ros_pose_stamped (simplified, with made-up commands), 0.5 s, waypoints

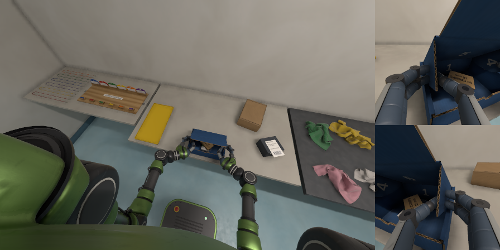R 525 -101 912, 92 33 -21, 34 -94 1, 4, tips 0 0 143, 12 22 145, -12 20 146. L 523 98 912, 92 -33 -20, -34 -94 0, 1, tips 0 -3 142, 12 -21 145, -12 -20 146. Base. Head 15 55. Camera 101 19 1698, 55 15 -82, 26 -97 0
right_pose: {position: {x: 0.5245, y: -0.1006, z: 0.9119}, orientation: {x: -0.765, y: -0.136, z: -0.620, w: 0.105}}
right_gripper: {position: 0.0039}
right_thumb: {thumb_x: 0.0000, thumb_y: 0.0000, thumb_z: 0.1425}
right_index: {index_x: 0.0115, index_y: 0.0220, index_z: 0.1455}
right_middle: {middle_x: -0.0115, middle_y: 0.0200, middle_z: 0.1459}
left_pose: {position: {x: 0.5230, y: 0.0977, z: 0.9119}, orientation: {x: 0.763, y: -0.133, z: 0.623, w: 0.108}}
left_gripper: {position: 0.0008}
left_thumb: {thumb_x: 0.0000, thumb_y: -0.0030, thumb_z: 0.1423}
left_index: {index_x: 0.0115, index_y: -0.0214, index_z: 0.1453}
left_middle: {middle_x: -0.0115, middle_y: -0.0204, middle_z: 0.1460}
base: {forward: 0.0000, left: 0.0000, turn_left: 0.000}
head: {pan: 0.261, tilt: 0.959}

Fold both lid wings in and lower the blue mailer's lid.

right_pose: {position: {x: 0.5040, y: -0.1087, z: 0.9187}, orientation: {x: -0.784, y: -0.147, z: -0.594, w: 0.106}}
right_gripper: {position: 0.0604}
right_thumb: {thumb_x: 0.0000, thumb_y: -0.0359, thumb_z: 0.1457}
right_index: {index_x: 0.0115, index_y: 0.0498, index_z: 0.1465}
right_middle: {middle_x: -0.0115, middle_y: 0.0479, middle_z: 0.1469}
left_pose: {position: {x: 0.5222, y: 0.0968, z: 0.9104}, orientation: {x: 0.765, y: -0.134, z: 0.621, w: 0.110}}
left_gripper: {position: 0.0000}
left_thumb: {thumb_x: 0.0000, thumb_y: -0.0120, thumb_z: 0.1363}
left_index: {index_x: 0.0115, index_y: -0.0152, index_z: 0.1443}
left_middle: {middle_x: -0.0115, middle_y: -0.0134, middle_z: 0.1440}
base: {forward: 0.0000, left: -0.0001, turn_left: 0.000}
head: {pan: 0.264, tilt: 0.960}
